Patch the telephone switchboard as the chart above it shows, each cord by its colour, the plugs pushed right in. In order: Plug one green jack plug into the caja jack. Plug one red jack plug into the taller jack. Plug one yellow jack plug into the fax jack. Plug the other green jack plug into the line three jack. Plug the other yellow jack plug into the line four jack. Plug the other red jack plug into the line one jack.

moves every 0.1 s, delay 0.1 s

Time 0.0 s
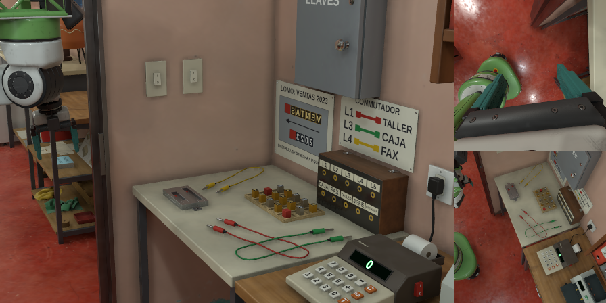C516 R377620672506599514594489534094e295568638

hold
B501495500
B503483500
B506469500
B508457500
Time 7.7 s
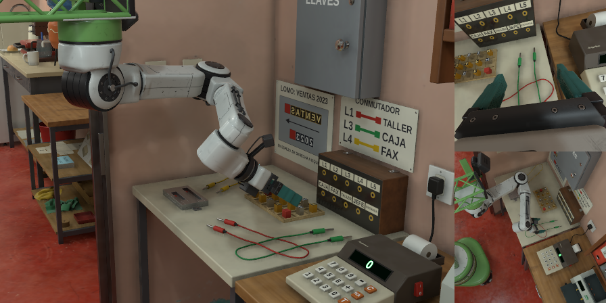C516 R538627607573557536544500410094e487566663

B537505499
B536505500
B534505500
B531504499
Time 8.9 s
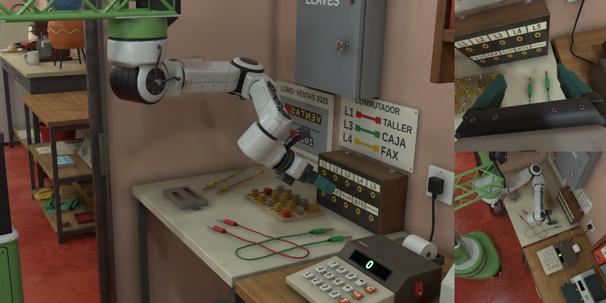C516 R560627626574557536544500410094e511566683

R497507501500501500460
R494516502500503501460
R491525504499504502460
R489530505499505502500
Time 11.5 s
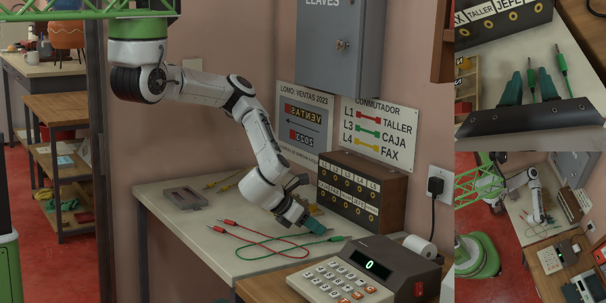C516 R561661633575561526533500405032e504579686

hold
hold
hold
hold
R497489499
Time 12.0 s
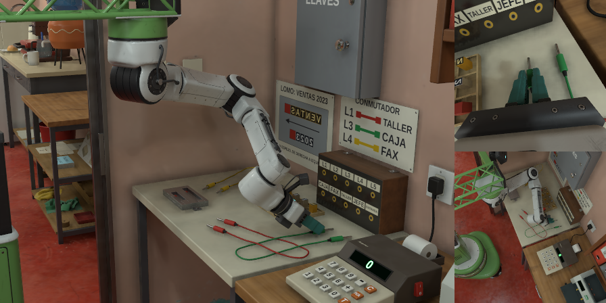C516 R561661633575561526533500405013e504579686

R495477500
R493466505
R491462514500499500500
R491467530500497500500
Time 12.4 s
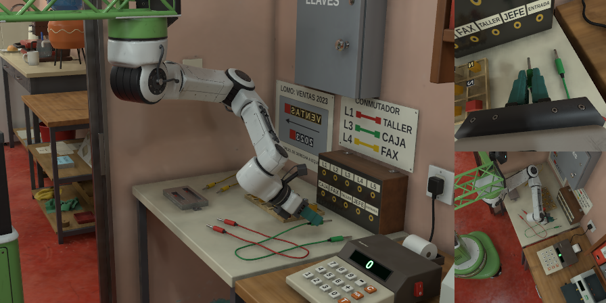C516 R560655633575561526533500405013e503573689

R492478544500496500500
R493488551500495500500
R494494553500495500500
R495499554500495500500
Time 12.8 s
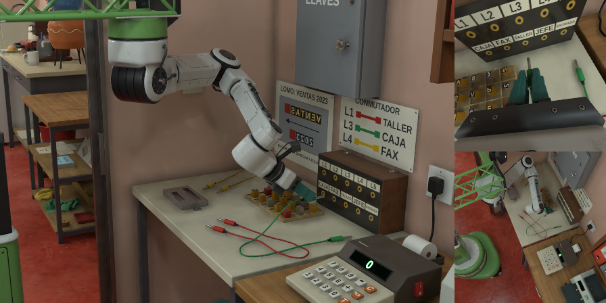C516 R556643650573561530538500407013e492560699

R496504553500495500500
R500512545500496500500
R506518534500497500500
R509521521
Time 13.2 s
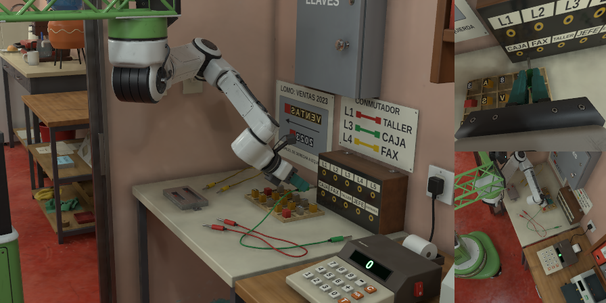C516 R555645671571561535544500410013e479555705

R509520511
R506513504
hold
R500500500
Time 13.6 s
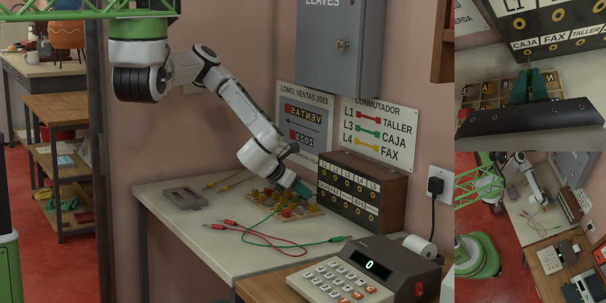C516 R559653678571561536545500411013e479560705

hold
hold
R503499501
R507499503500499500500
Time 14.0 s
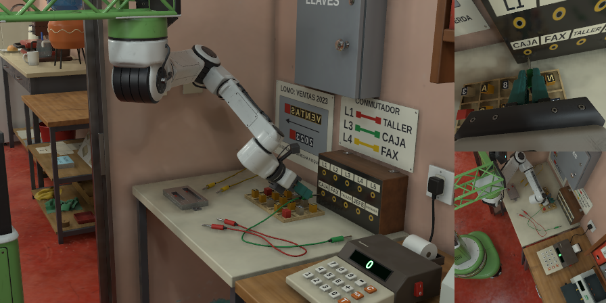C516 R559653678571561536545500411013e479560705

R509499504
R509500505
R509500506
R510499506
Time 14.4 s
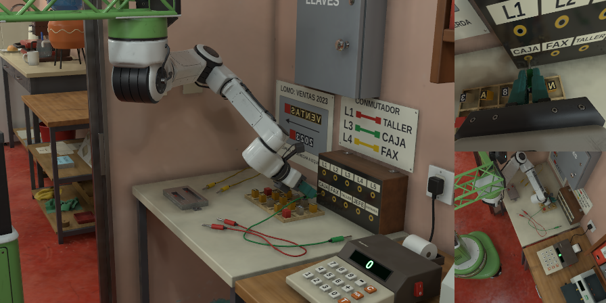C516 R562653679570561536546500411013e480560704

R512499506
R513499507
R514499507
R514499508
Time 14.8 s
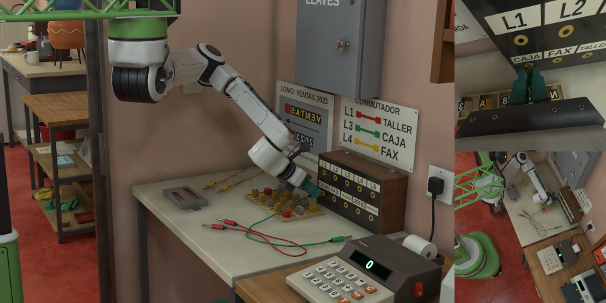C516 R566653681570562536546500411013e482559703

R514499508
R510499506
R505499503
R502499502
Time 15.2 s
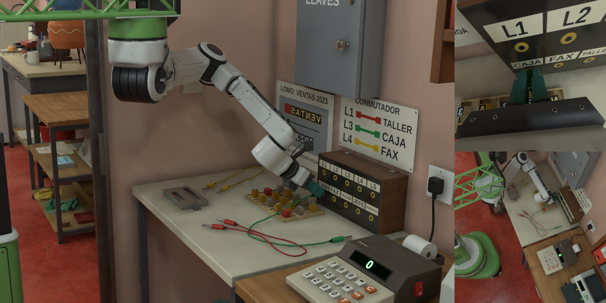C516 R568653682569563536546500411013e483558703

hold
hold
R504498503
R507498504
R508498505
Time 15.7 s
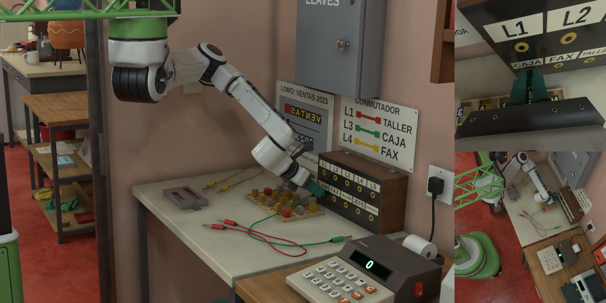C516 R568653682570563535546500411013e483558703

R509498505
hold
hold
R505498504
R502498502e501500500
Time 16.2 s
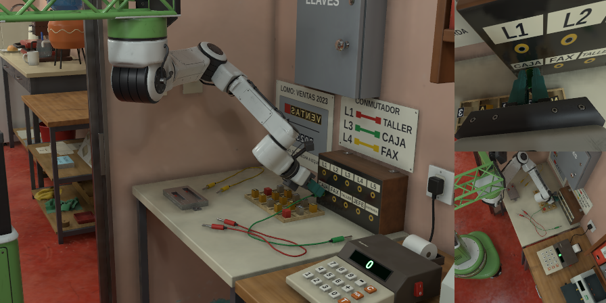C516 R569653683569563535546500411013e484558703

Re501500501
hold
hold
hold
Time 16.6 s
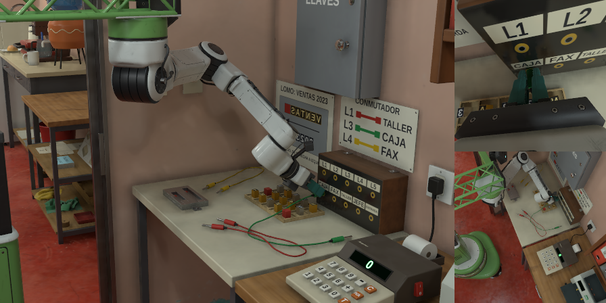C516 R569653683570563535546500411013e484557703

R502498502501500498517
hold
R502498502501500499500
hold
hold
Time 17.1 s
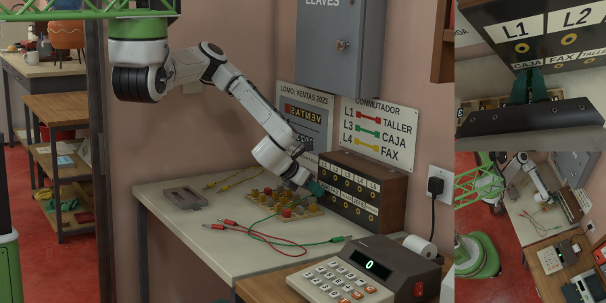C516 R569653683570562535546499411013e484557703

hold
hold
hold
R497495498
R492487495
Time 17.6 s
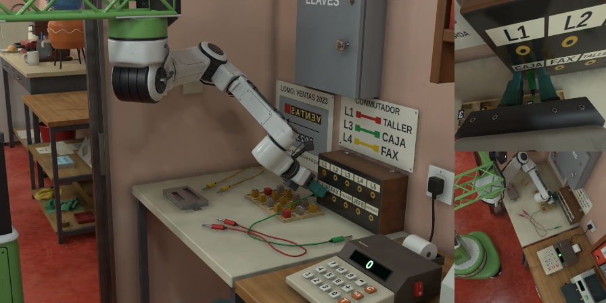C516 R569652683570561536546500411030e484558703

R485479492500496500500
R478477488500490500503
R476480487500485500500
R478487488500482500500
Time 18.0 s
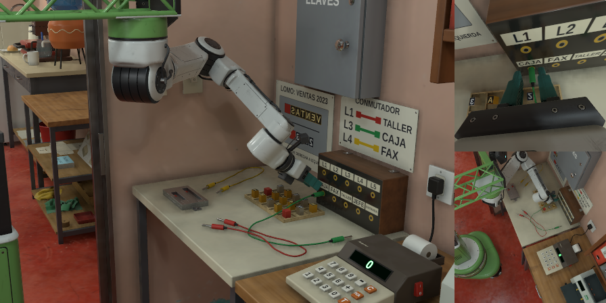C516 R563645680568561540551500414030e482553703

R480494489500481500500
R482498490500481499500
R483500490500481499500
R484501490500481500500
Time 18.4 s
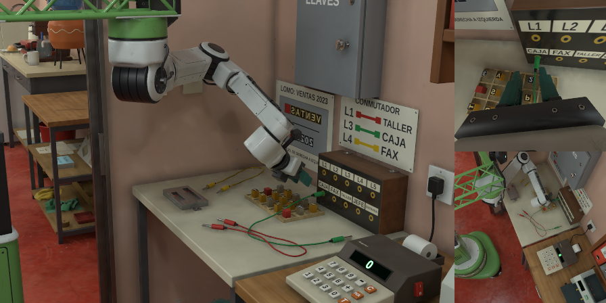C516 R554641675555561556572499430033e486559702

R484501491500481500500
R484502491500481500500
R483502490500481500500e518517487
R483502489500481501500e522509485
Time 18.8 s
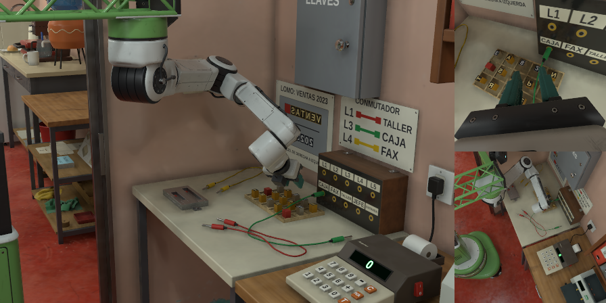C516 R547642672538562569588498453033e492568698

R483501490501481501500e522507484
R483502490500481500500e521505483
R483502490500481500500e522497484
R483502489500481500500e524490483
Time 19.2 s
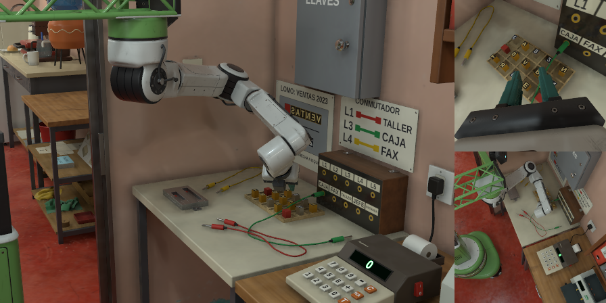C516 R540643667518562577598499478033e501571691

R483502489500481500500e522490483
R483502488500481500500e519494483
R483502488500481500500e514498487
R483503488500481500500e511500489
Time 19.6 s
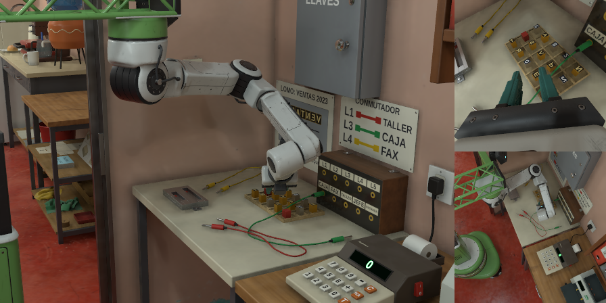C516 R534644663499562579600498502033e510568684

R483503488500481500500e508501492
R483503487499481500500e506502493
R483503487499481500500e504503495
R483503488500482501500e503502497
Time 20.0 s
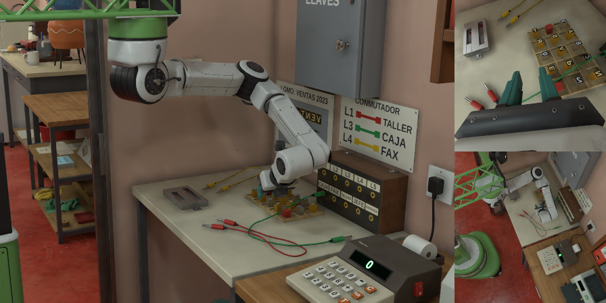C516 R526645657475562575594498533033e514568680

R484503487500482501500e504500496
R484503487500481500500e503499497
R484503487500481500500e503497497
R484503486499481500500e501498499
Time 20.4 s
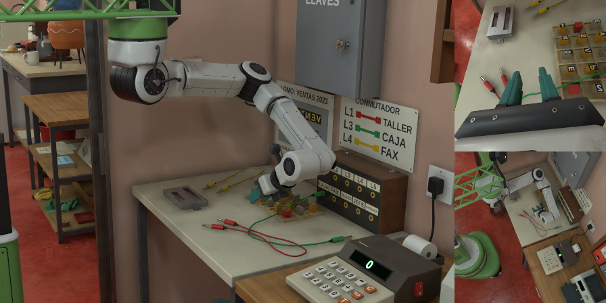C516 R519646652456562565582498557033e515568678

R484503486499481500500e500498500
R484503486500481500500e499496502
R485503486500481500500e496499505
R485503485500481500500e492506508
